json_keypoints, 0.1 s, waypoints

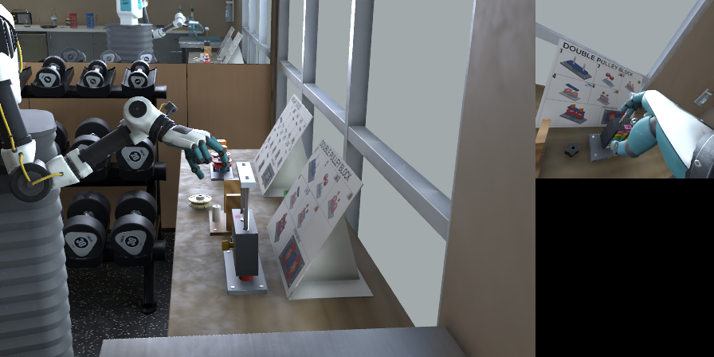R 489 -349 220, 41 -19 -89, 61 -67 42, 60, tips 15 9 125, 23 84 126, 6 84 125, -10 40 66, -22 39 60. Base. Camera 60 -1771 661, 36 88 -30, 93 -37 2
{"arm": {"points": [439.5, -326.8, 327.0, 464.7, -322.3, 203.2, 513.2, -376.0, 236.8], "thumb": [14.9, 9.4, 124.6], "index": [23.4, 83.9, 125.9], "middle": [6.2, 84.5, 125.3], "ring": [-9.7, 40.3, 65.6], "little": [-21.6, 39.4, 59.6]}, "base": [0.0, 0.0, 0.000]}

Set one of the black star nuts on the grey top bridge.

{"arm": {"points": [501.9, -318.3, 266.8, 505.8, -299.9, 141.8, 553.7, -360.8, 159.7], "thumb": [15.0, 9.7, 124.6], "index": [23.4, 84.1, 125.9], "middle": [6.2, 84.6, 125.3], "ring": [-9.7, 40.3, 65.4], "little": [-21.4, 39.4, 59.7]}, "base": [0.0, -0.2, 0.000]}
